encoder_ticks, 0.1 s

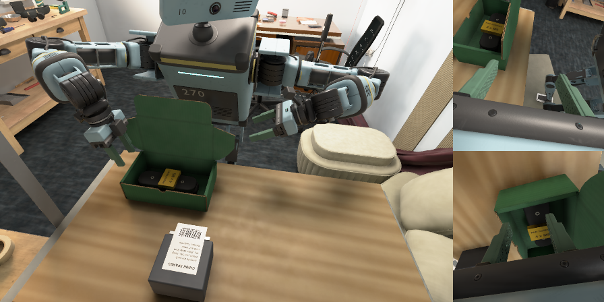R joints 134 39 -98 100 -70 77 -32, 513 -132 152, -1 26 -97, -100 -3 0, 50. L joints 115 89 -79 130 143 -58 -60, 359 228 206, 2 -86 -51, -100 -3 1, 85. Torso joints 385. Base. Camera 954 248 627, -74 -13 -66, -20 98 3
3577,2491,932,3186,1257,2923,1679,50,3353,3061,1149,3524,3676,1388,1371,85,385,0,0,2048

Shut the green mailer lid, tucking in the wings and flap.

3558,2492,924,3188,1240,2906,1682,50,3345,3046,1144,3528,3665,1404,1373,57,385,0,0,2048
